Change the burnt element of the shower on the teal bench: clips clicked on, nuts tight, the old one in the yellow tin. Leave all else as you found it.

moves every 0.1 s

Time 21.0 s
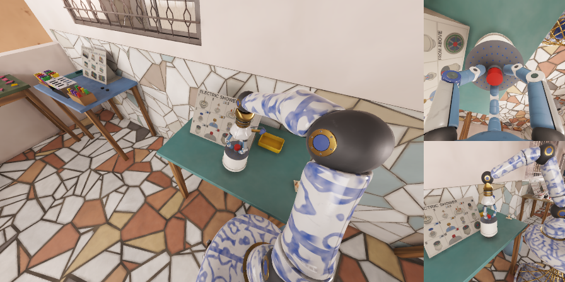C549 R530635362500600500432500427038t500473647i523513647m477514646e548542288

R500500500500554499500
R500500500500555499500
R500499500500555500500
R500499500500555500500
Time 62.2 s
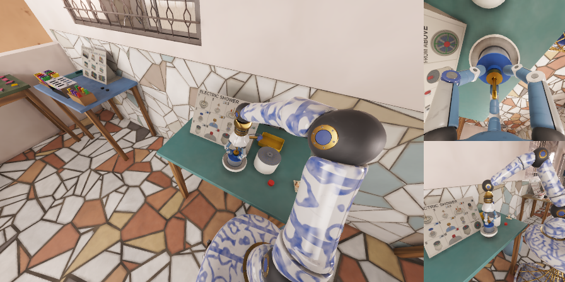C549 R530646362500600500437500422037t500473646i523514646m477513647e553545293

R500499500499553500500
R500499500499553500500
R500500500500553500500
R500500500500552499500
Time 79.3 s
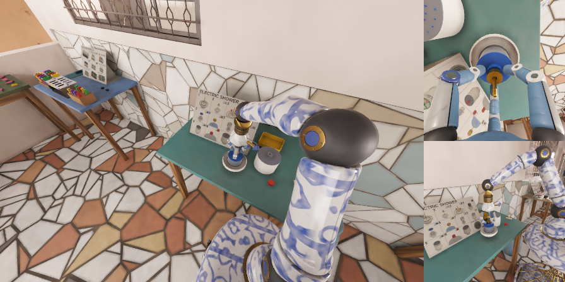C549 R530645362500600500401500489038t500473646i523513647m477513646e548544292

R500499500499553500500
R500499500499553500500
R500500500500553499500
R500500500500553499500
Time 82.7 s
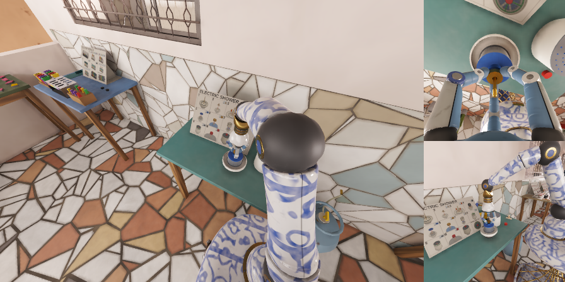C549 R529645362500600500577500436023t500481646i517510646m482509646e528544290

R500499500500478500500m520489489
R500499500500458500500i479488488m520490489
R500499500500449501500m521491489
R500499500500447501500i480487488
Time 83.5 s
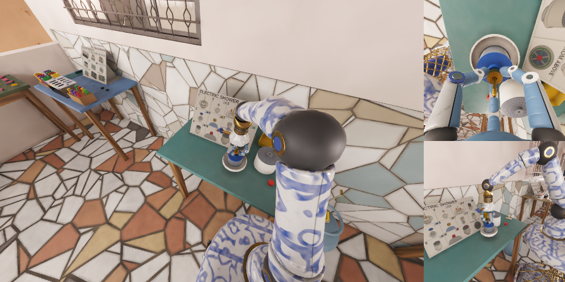C549 R530645362500600500576500565023t500481646i517510646m482509646e534543290

R500498501500447501500
R500498500500447501500m522492489
R500498500500447500500
R500498501500447500500
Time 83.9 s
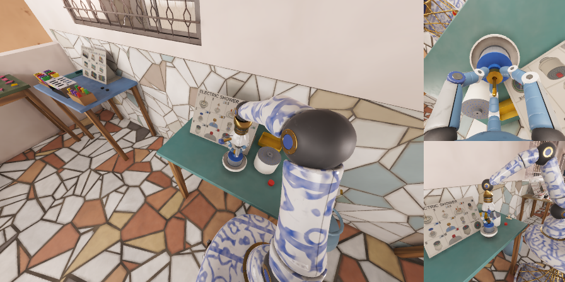C549 R530645362500600500508500600023t500481646i517509646m482509646e538543291

R500497501500447501500
R500497500500447501500
R499497500500446500500
R499497500500446500500
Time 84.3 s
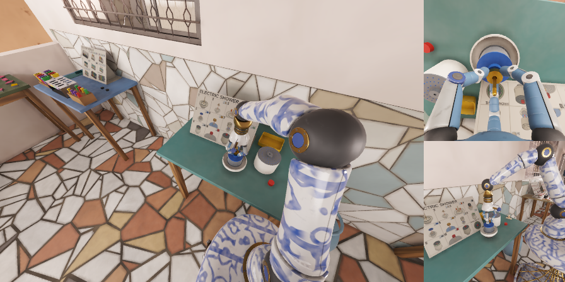C549 R530645362501600500434501575023t500481646i517509647m483509646e542544291

R499497500500447501500
R500497500500447501500e506500500
R500497500500447500500
R499497500501447500500
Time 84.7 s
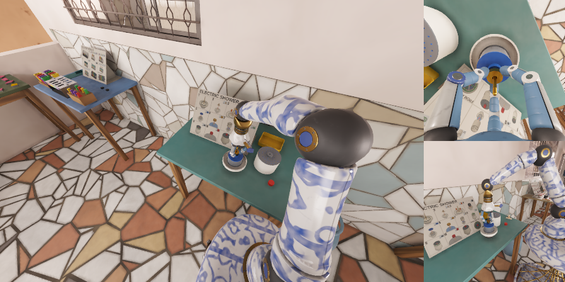C549 R530645362500600500400501506023t500481646i518509647m483509646e545544292

R500497500500447501500
R500496499500446501500
R500496500500447500500
R500496499501448500500
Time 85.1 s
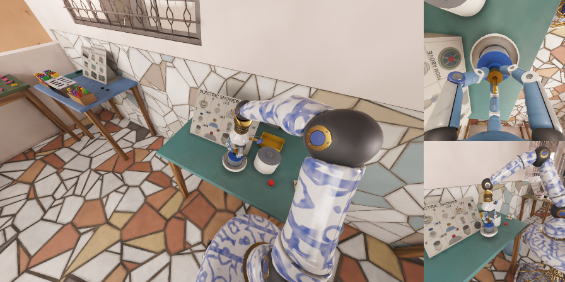C549 R529644362500600500426500433022t500481646i518509647m484510646e550545292

R500499499500447500500
R501500500500450500500i478490488m519491490
R500500500500469500500
R500500500500489500500
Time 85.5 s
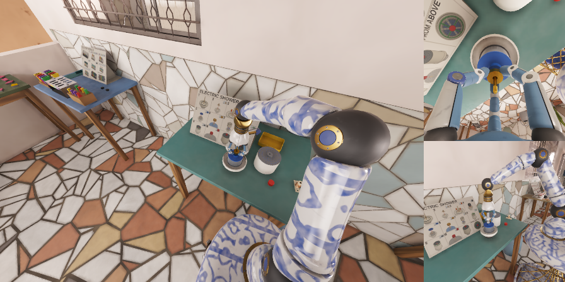C549 R529644362500600500475500403022t500482646i518509647m484510646e554545293

hold
hold
R501491499
R501482499
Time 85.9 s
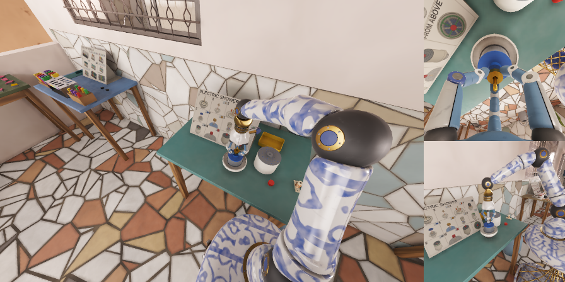C549 R530642362500600500475500403022t500482646i518509647m484510646e554545292

R500472500
R499467500
R496470501500503500500i477490488m519490489
R490479503500506500500
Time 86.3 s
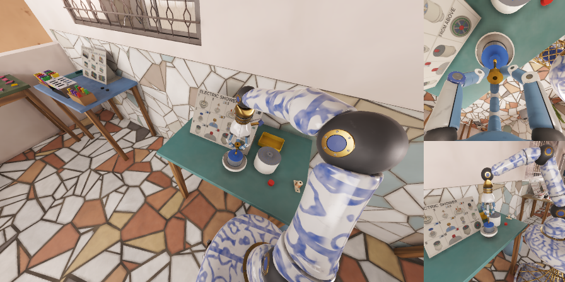C549 R528629362500600501472501404022t500482646i518509647m484510646e552542288

R481496506499509500500
R474512508499511500500
R468524510500513500500
R465530511501515500500
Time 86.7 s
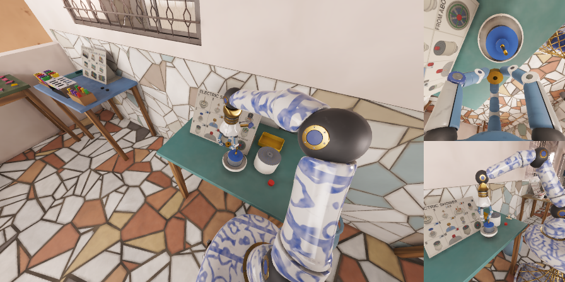C549 R516635366501600500456500410022t500482646i518510647m483510646e549546294

R464533510500516500500
R462534511500517501500
R463534511501517501500
R463535511501517500500
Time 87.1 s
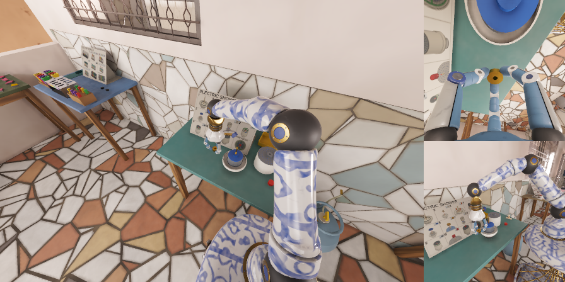C549 R501650371500600499435500424022t500482646i518510647m483510646e540554306

R464535510501517500500
R465536510501517500500
R471535509501515501500
R477534507501513501500
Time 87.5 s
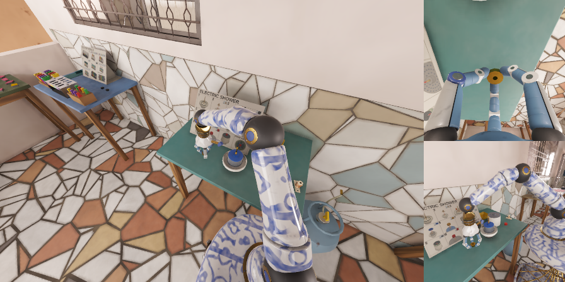C549 R487666375500600499419500442022t500482646i518510647m483510646e530565315

R486528504501511500500
R493521502501508500500
R498515500
R500510500
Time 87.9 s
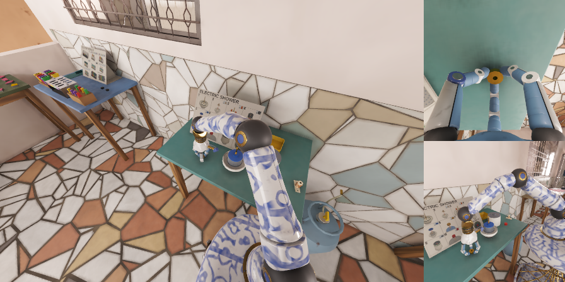C549 R484674376500600500414500449022t500482646i518510647m483510646e525571318

hold
R500501500
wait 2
Rt500507497i488495495m510495496
Rt500501500i499500500m501500500
Rt500499500i501500500m499500500
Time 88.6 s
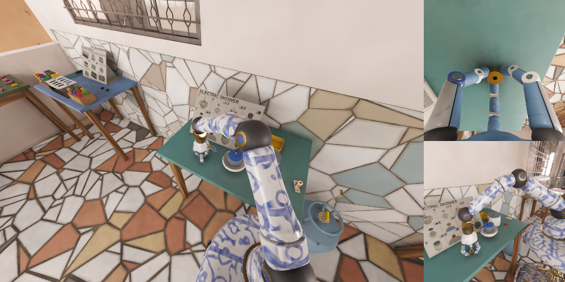C549 R484675376500600500414500449024t500481646i518510647m483510647e525572318

Rt500499500i501501500m499501500
Rt500498499i502501500m499501499
Rt500498499i503502500m498502500
Rt500491500i509506500m492505500
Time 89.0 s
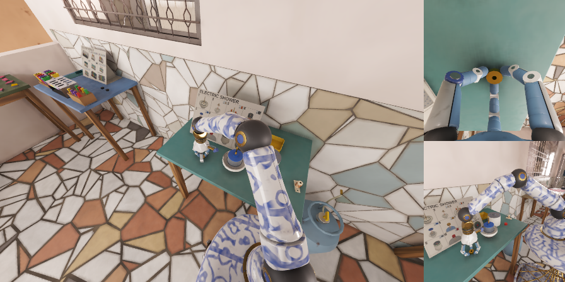C549 R484675376500600500414500449028t500478646i519510646m481511646e525572318

Rt500485500i515510500m486509500
Rt500482501i521513500m479513500
Rt500478500i524515498m475515498
Rt500478500i526516497m473516497
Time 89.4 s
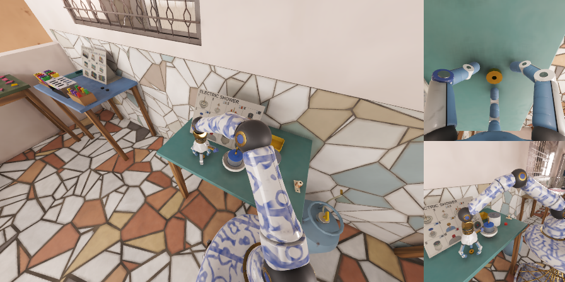C549 R484675376500600500414500449070t500459646i539522646m462522646e525572318

Rt500477499i518511498m477513497
Rt500482499i504502501m494503501
Rt500494499i496497502m504497502
Rt500505501m508495503
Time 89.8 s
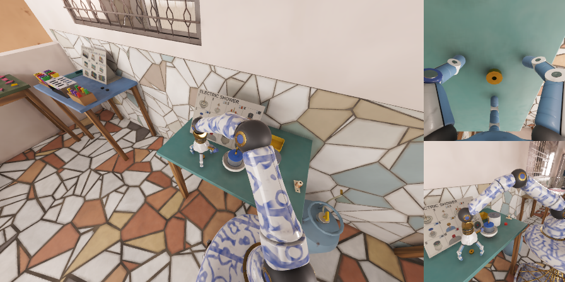C549 R484675376500600500414500449109t500435645i552530645m446531645e525572318

Rt500508501
Rt500506501i498499501m504498501
R501500500m504498500
R501497500m504498500
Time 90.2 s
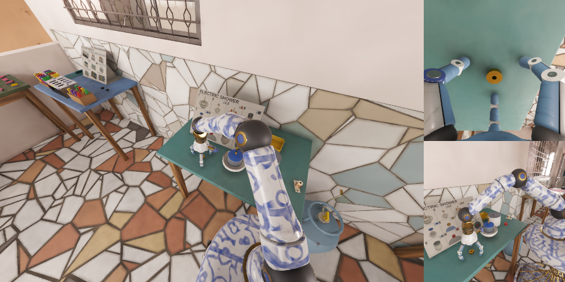C549 R484675376500600500414500449098t500443647i549529647m450529647e525572318

R500492500m503498500
R500484500500502500500m501500500
R500476499500504500500m499500500
R501468499500507500500
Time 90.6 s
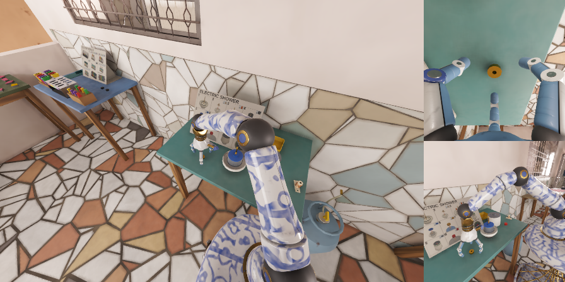C549 R484668376500600500412500452095t500444647i549528647m453527646e526568316

R503459499500510500500
R508454498499513500500
R515453496499513500500
R523457494500513500500
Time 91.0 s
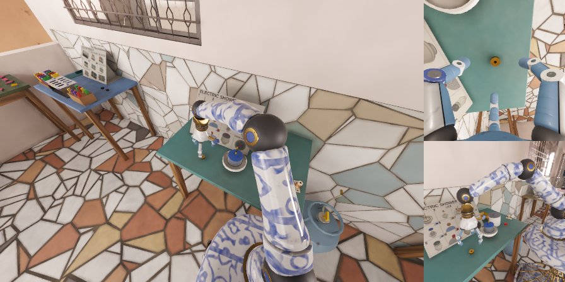C549 R488650375500600500405500468096t500444647i548528647m452527646e529560310

R531461491500514499500
R537466489499514499500
R540471488499514500500
R543474487499514500500
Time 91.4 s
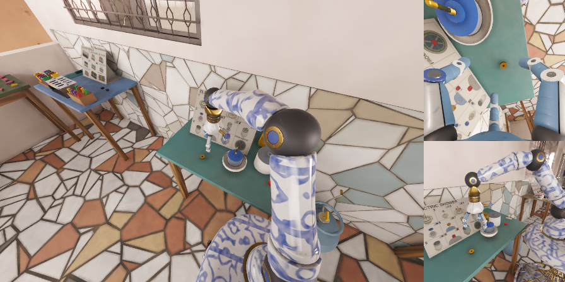C549 R502635370500600501401500488096t500444647i548528647m452527646e536549299

R544475487499513500500
R543478487499513499500
R542484488499513499500
R537498489499512500500
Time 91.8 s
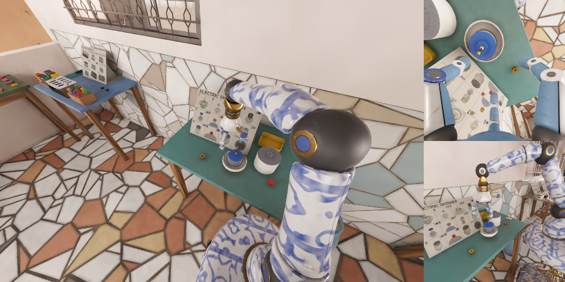C549 R521625364500600501400500508096t500444647i548528647m452527646e542542288

R528515492499511500500
R518531495499510499500
R509543497500508499500
R503548499500506500500
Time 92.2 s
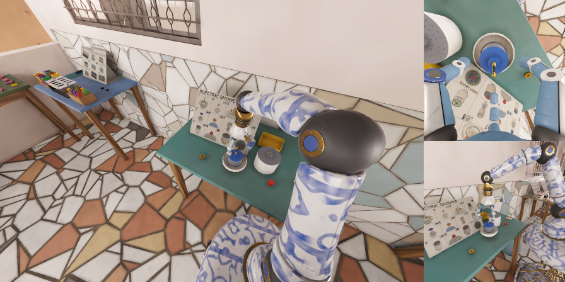C549 R529637362500600500403500523096t500444647i549528647m452527646e544542289

R501544500
R500536500
R500528499
R500517500
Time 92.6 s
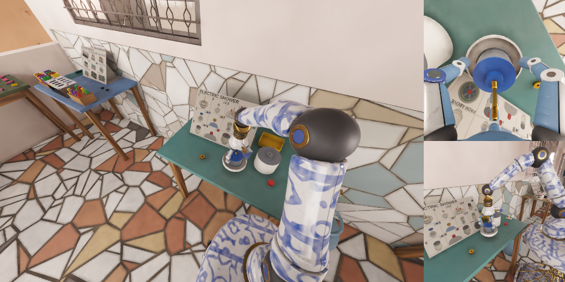C549 R530654362500600500403500525096t500444647i549528647m452527646e545546296

hold
hold
hold
hold
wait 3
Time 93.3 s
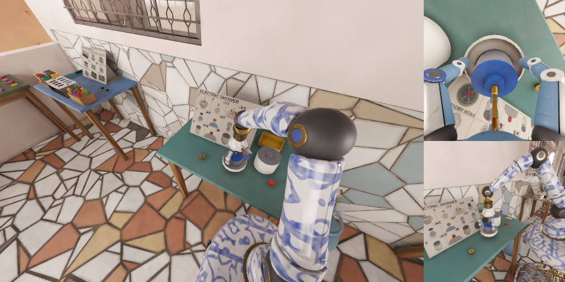C549 R530655362500600500403500525096t500444647i549528647m452527646e545547296

Rt500505500i496498500m505498500
hold
Ri496498500m505498500
Rt500503500i496497500m504497500
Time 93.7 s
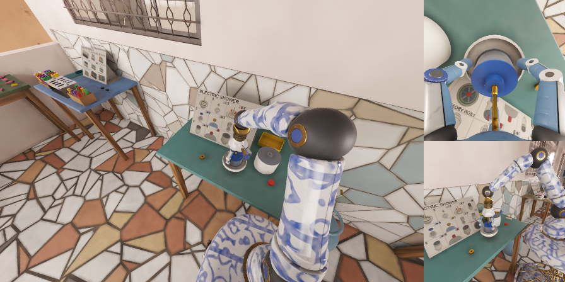C549 R530655362500600500403500525086t500448647i545526647m456525646e545547296

Rt500504500i496497500m504497500
Rt500504500i496497500m504497500
Rt500505500i496497500m504498500
Rt500505500i496498500m504498500
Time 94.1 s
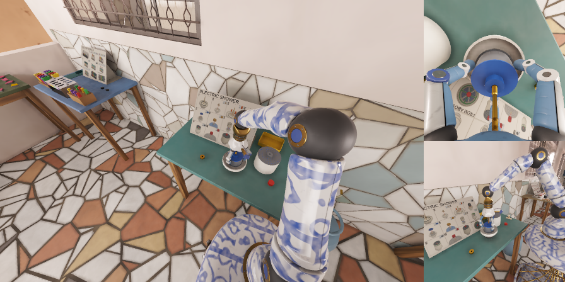C549 R530655362500600500403500525076t500454647i540523647m461523647e545547296

Rt500505500i496498500m504498500
Rt500502500
Rt500508499i489494498m511494498
Rt500514497i481489495m518489495
R500497500t500516496i479488494m521488494
R500491500
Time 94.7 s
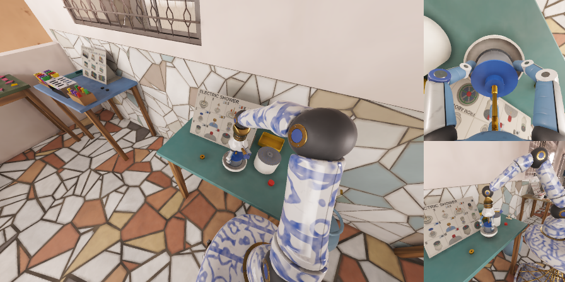C549 R530654362500600500403500525071t500456646i538522646m462522646e545547296

R500482500
R500473500
R500464500
R500455500
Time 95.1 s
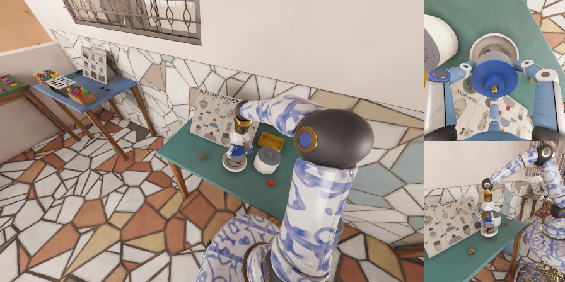C549 R530642362500600500403500525071t500456646i538522646m462522646e545544291

R501449498500501500500
R503448496500504500500
R509458490499505499500
R516472481499505499500
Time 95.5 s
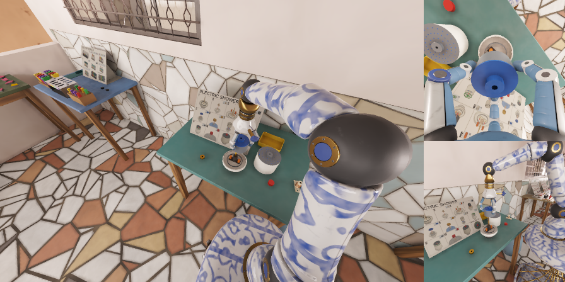C549 R532622359500600500405500530071t500456646i538522646m462522646e544539282

R522491472499506500500
R527508465499506500500
R529520463499506500500
R529526463500507500500
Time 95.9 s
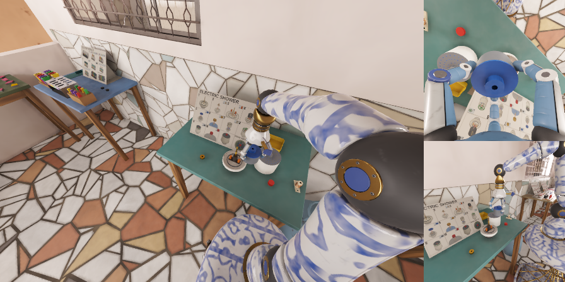C549 R543626344500600500408500539071t500456646i538522646m462522646e545535269

R527531465500507500500
R523537470499507500500
R518544477499506499500
R512549485499506499500
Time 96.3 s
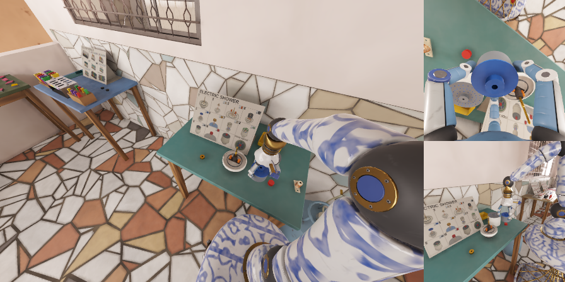C549 R552644332500600500412500548071t500456646i538522646m462522646e546534265

R506549492500507500500
R502549497500507500500
R500542499500505500500
R500532500500504500500
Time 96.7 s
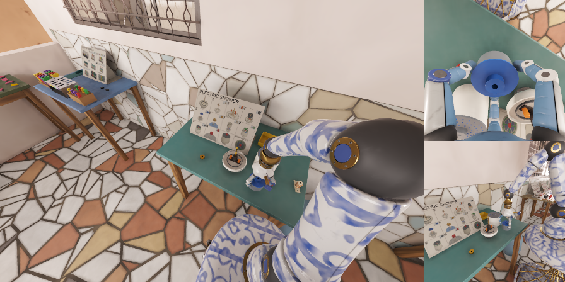C549 R553664331499600499417500555071t500456646i538522646m462522646e549538278

R500523500
R500515500501501499500
R499508499
R499503499
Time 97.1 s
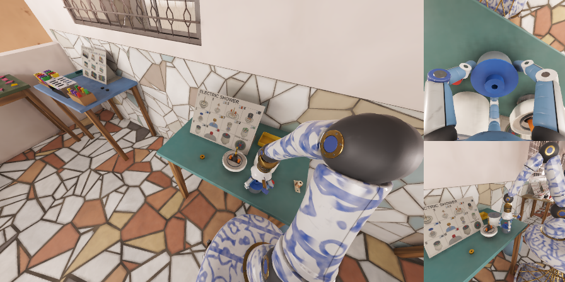C549 R553669331500600500418500557071t500456646i538522646m462521646e550540284

R500501500
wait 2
Rt500508499i490494498m510494498
Rt500501500i499500500m500500501
Rt500499500i501500500m499500500
Rt500499500i501501500m499501500
Rt500498500i501501500m499501500
Rt500497500i502501500m498501500
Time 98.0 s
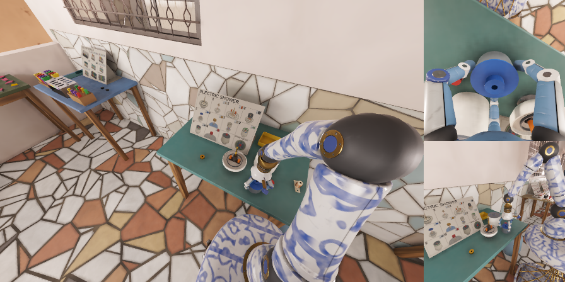C549 R553669331500600500418500557076t500454646i540523646m460523646e550540284

Rt500493500i507504500m494504500
Ri506503500
Ri504502500
Rt500499500m498501500
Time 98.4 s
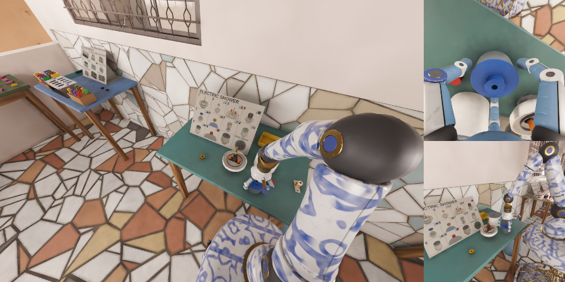C549 R553669331500600500418500557089t500447646i546526646m455526647e550540284

hold
R500499500
hold
hold
R500497500
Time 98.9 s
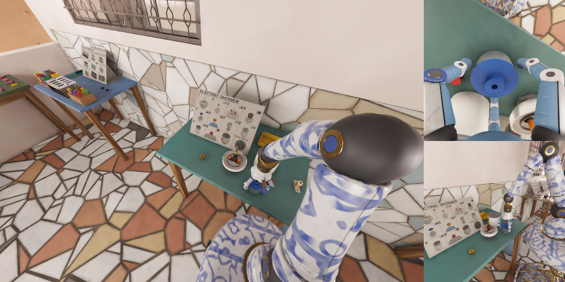C549 R553669331500600500418500557089t500447646i546526646m454526647e550540284

R500491500
R500485500
R500480500
R500480500
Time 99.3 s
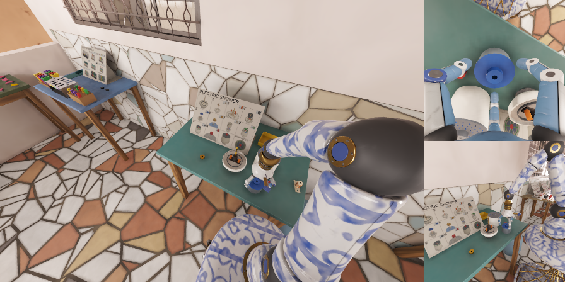C549 R553662331500600500418500557089t500447646i546526646m454526647e549538279

R500483500
R500490500
R500496500
hold
